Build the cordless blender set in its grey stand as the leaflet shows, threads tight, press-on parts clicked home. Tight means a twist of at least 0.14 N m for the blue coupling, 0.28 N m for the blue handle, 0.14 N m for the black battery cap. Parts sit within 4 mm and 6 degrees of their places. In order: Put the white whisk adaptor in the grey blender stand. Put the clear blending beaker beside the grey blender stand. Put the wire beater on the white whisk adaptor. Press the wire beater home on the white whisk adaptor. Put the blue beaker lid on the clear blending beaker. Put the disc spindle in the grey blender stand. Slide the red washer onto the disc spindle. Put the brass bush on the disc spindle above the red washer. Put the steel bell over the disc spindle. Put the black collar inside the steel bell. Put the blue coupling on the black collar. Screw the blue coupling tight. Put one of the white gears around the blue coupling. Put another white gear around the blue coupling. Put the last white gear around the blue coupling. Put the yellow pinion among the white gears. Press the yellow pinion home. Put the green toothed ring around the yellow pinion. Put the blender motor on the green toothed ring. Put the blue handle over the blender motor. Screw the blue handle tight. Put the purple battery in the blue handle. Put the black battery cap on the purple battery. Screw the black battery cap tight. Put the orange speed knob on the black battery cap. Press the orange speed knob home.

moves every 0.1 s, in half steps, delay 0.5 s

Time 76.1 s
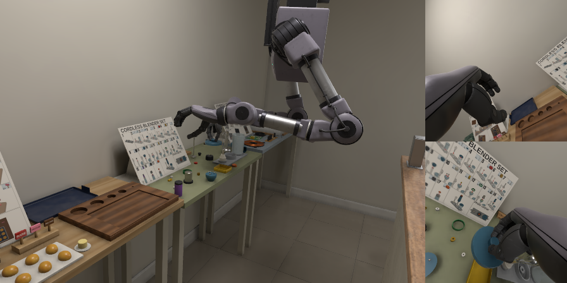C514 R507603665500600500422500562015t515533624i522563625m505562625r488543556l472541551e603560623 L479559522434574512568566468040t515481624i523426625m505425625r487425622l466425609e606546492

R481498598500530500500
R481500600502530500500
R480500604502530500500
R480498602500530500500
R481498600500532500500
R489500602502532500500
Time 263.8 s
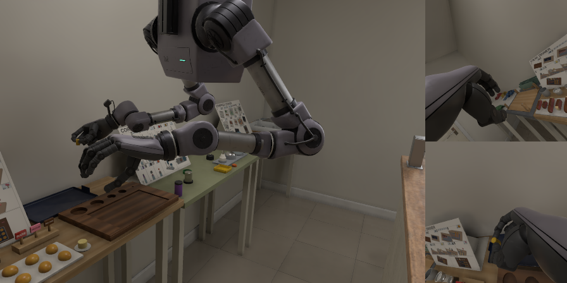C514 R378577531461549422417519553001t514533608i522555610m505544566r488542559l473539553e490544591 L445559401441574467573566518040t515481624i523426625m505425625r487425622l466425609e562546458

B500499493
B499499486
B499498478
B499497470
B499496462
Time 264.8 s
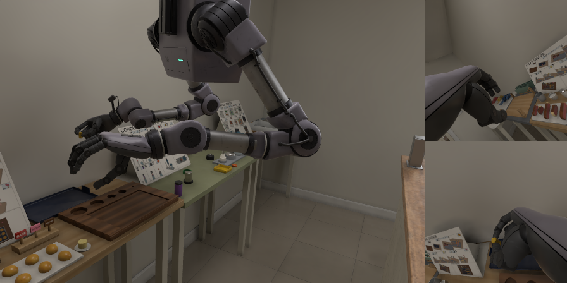C514 R380575540455547424421519558001t514533608i522555610m505544567r488542559l473539553e495545592 L437559406439574472574566512040t515481624i523426625m505425625r487425622l466425609e559546454

B497493427
B497493424
B497493421
B497493418
B497493415
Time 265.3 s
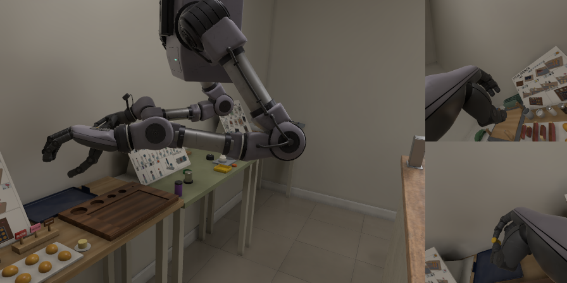C514 R388575564441547434434519573001t514533608i522555610m505544567r488542559l473539553e511544592 L417559422435574485575566497040t515481624i523426625m505425625r487425622l466425609e547546445

B497492416
B496492415
B496492416
B496492416
B497493417
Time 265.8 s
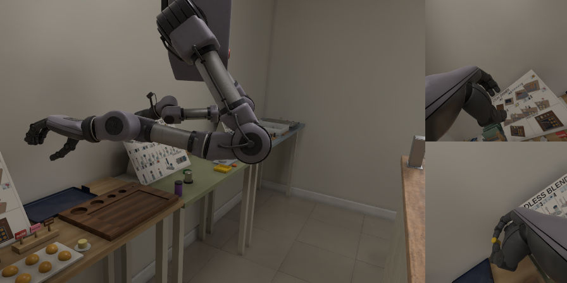C514 R408575596424547454458519589001t514533608i522555610m505544567r488542559l473539553e533544586 L394559450433574504571566475040t515481624i523426625m505425625r487425622l466425609e526546435

B497493421
B497493422
B497493427
B497494432
B498494437
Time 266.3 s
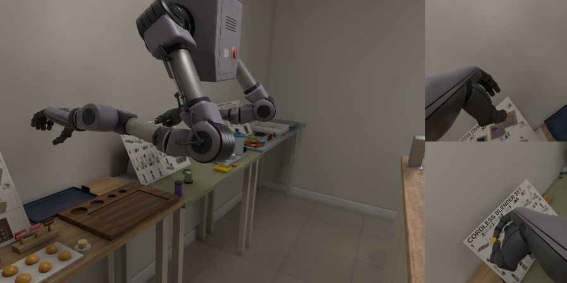C514 R442575623413547482490519598001t514533608i522555610m505544567r488542559l473539553e559544570 L380559491439574527559566453040t515481624i523426625m505425625r487425622l466425609e496546432

B498495442
B498495449
B498496455
B499497462
B499497469
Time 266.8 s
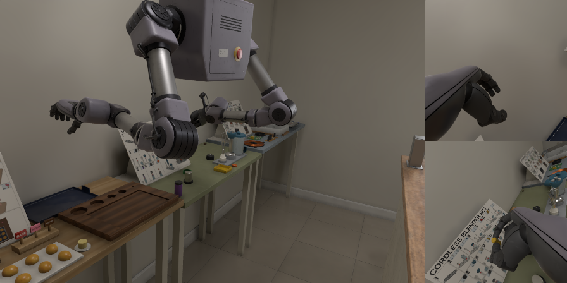C514 R471575634412547504514519597001t514533608i522555610m505544567r488542559l473539553e570544556 L379559521447574541546566440040t515481624i523426625m505425625r487425622l466425609e479546436

B499498476
B499498484
B500499492
hold
hold
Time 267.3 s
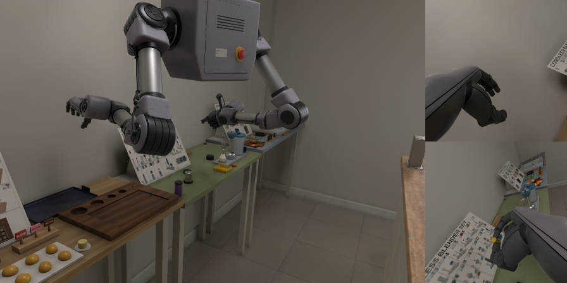C514 R492575638414547519531519593001t514533608i522555610m505544567r488542559l473539553e577544543 L382559542455574549535566433040t515481624i523426625m505425625r487425622l466425609e466546441

hold
hold
R501500506
R502506531
R503510562
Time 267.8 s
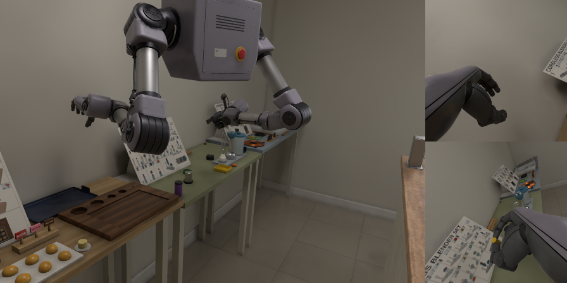C514 R497575638415547523535519592001t514533608i522555610m505544567r488542559l473539553e578545539 L384559547457574551532566432040t515481624i523426625m505425625r487425622l466425609e462546443

R503514591
R505514603
R506516608i500497498r500500499
R506516608t501504498i500496497m500501498l500500499
R508516606t501505498i500495497r500501498l500501498
R512518607500504500500t501506498m500501498r500501498
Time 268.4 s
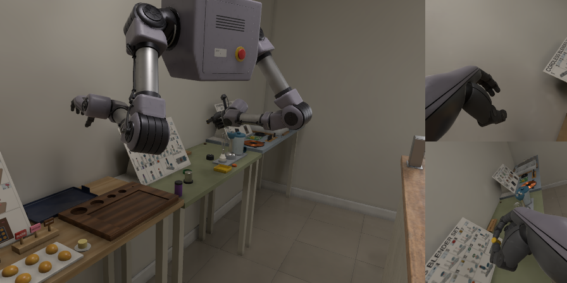C514 R497576645414547522535519592001t514533608i522555610m505544567r488542559l473539553e582545549 L384559547457574551532566432040t515481624i523426625m505425625r487425622l466425609e462546443

R527518606i499494497m500500498r500501498
R538518598m500500498
R552518593t502507497i500493496
R559518588l500500499
R566518584
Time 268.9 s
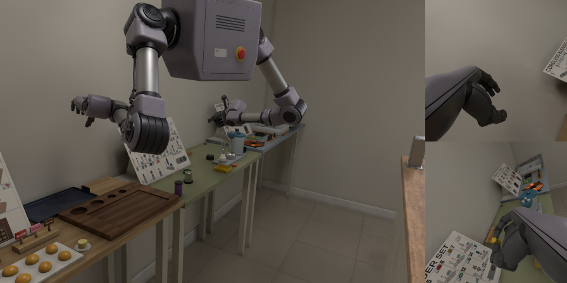C514 R499580673414546522534519592001t514533608i522555610m505544565r488542558l472539552e585546578 L384559547457574551532566432040t515481624i523426625m505425625r487425622l466425609e462546443

R569518578500502498500
R570518574
R567520571
R558524563
R550528554
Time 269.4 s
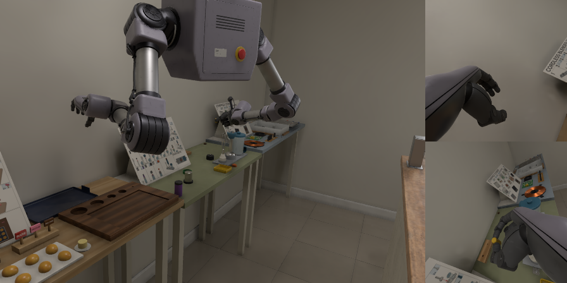C514 R510585699414546523535519592001t513534608i522555610m505545563r488543556l472540551e584542597 L384559547457574551532566432040t515481624i523426625m505425625r487425622l466425609e462546443

R544534544
R530542531
R515546515
R503534503
hold
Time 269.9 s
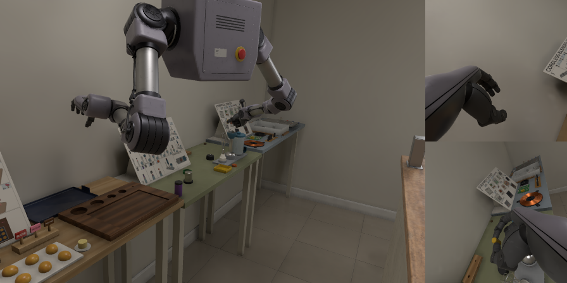C514 R528590718414546524536519592001t513534608i522555610m505545563r488543556l472540551e582536609 L384559547457574551532566432040t515481624i523426625m505425625r487425622l466425609e462546443

Rt502506498i499494497r500500499
Rt502504499i500496498
R500502500500502500500t502503499m500500502r500499501l500500502
R500504502496502507500m500500503r500499503
R500506502495502513500l500499502
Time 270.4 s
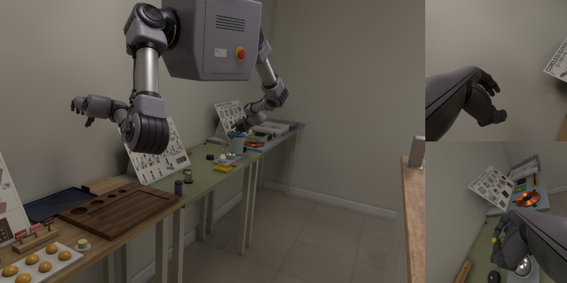C514 R534599725415546524536519591001t513534608i522555610m505545563r488543556l472540551e575536618 L384559547457574551532566432040t515481624i523426625m505425625r487425622l466425609e462546443

R502504502498502510500
R502506500
R500508498m500499501l500500501
R500506500r500500501
R500504502
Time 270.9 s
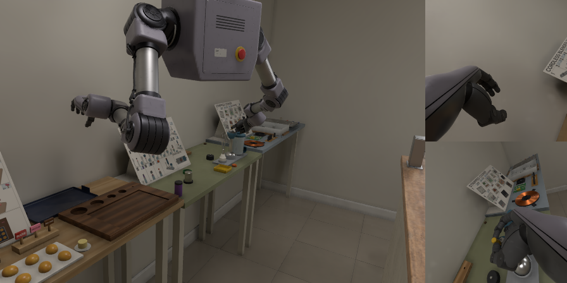C514 R534600725414545524536521591001t514534608i522555610m505545565r488542557l472540552e574536618 L384559547457574551532566432040t515481624i523426625m505425625r487425622l466425609e462546443

R500504500
R500504500
R500506498
R500500500t501504499
Rr500500499
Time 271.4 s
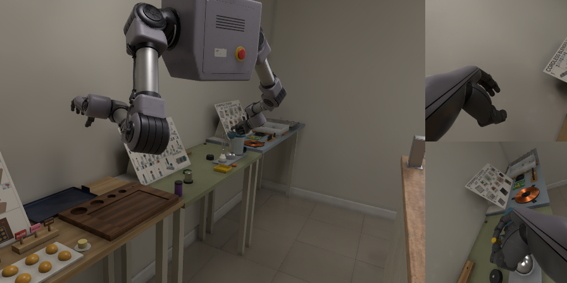C514 R534601725412542525536523590001t514534608i522555610m505544566r488542559l473539554e572535620 L384559547457574551532566432040t515481624i523426625m505425625r487425622l466425609e462546443

R500500498m500501499l500500499
hold
hold
hold
Ri500497498
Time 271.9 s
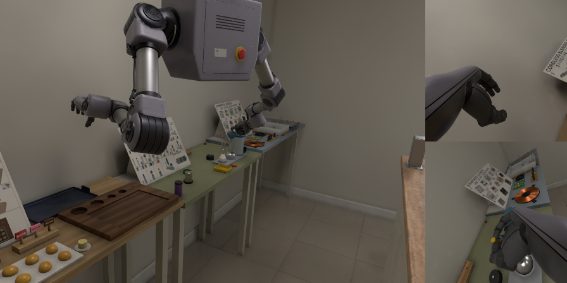C514 R534602725412542525536523590001t514533608i522555610m505544567r488542559l473539554e572535621 L384559547457574551532566432040t515481624i523426625m505425625r487425622l466425609e462546443

R500498500500500502500m500500501
R500496500r500500501l500500501
R500496498
R501498496
hold
hold
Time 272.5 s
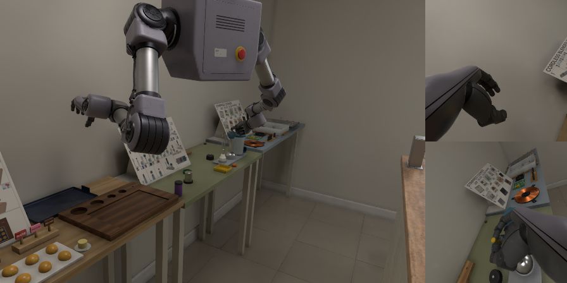C514 R534601725412542524536523590002t514533608i522555610m505545566r488542558l473539553e572535620 L384559547457574551532566432040t515481624i523426625m505425625r487425622l466425609e462546443

R500500502
R500502502
R500504500
R500506500
hold
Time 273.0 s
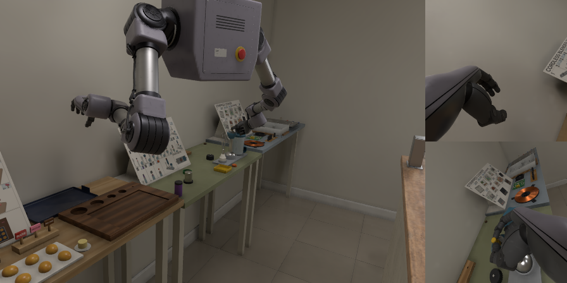C514 R534601725412541524536524590001t514534608i522555610m505545567r488542559l473539554e573535620 L384559547457574551532566432040t515481624i523426625m505425625r487425622l466425609e462546443

R500504500
R500506498
R500508498
R500508500
hold
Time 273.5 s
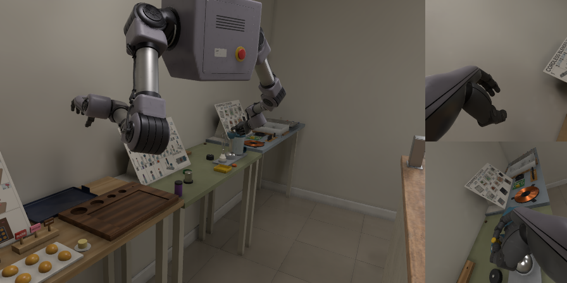C514 R534602725412541525536524590001t514534608i522555610m505545567r488542559l473539554e572535620 L384559547457574551532566432040t515481624i523426625m505425625r487425622l466425609e462546443

R500502500
R500502500
hold
hold
Rt501502499i500498499
